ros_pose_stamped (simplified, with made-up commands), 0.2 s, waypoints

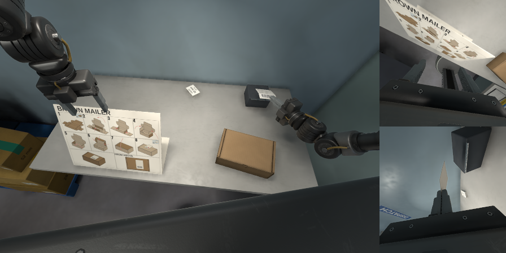R 572 -461 187, 96 22 -18, -19 6 -98, 0. L 469 238 372, 0 0 -100, 0 -100 0, 80. Base. Head -9 57. Camera 120 -11 759, 53 -8 -84, -15 -99 0
right_pose: {position: {x: 0.5719, y: -0.4608, z: 0.1870}, orientation: {x: -0.575, y: 0.508, z: -0.373, w: 0.522}}
right_gripper: {position: 0.0002}
left_pose: {position: {x: 0.4690, y: 0.2380, z: 0.3720}, orientation: {x: -1.000, y: -0.001, z: 0.000, w: 0.001}}
left_gripper: {position: 0.0797}
base: {forward: 0.0000, left: 0.0000, turn_left: 0.000}
head: {pan: -0.149, tilt: 1.000}

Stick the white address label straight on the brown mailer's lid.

right_pose: {position: {x: 0.4789, y: -0.3961, z: 0.1904}, orientation: {x: -0.542, y: 0.541, z: -0.407, w: 0.498}}
right_gripper: {position: 0.0000}
left_pose: {position: {x: 0.4688, y: 0.2382, z: 0.3721}, orientation: {x: -1.000, y: -0.001, z: -0.001, w: 0.001}}
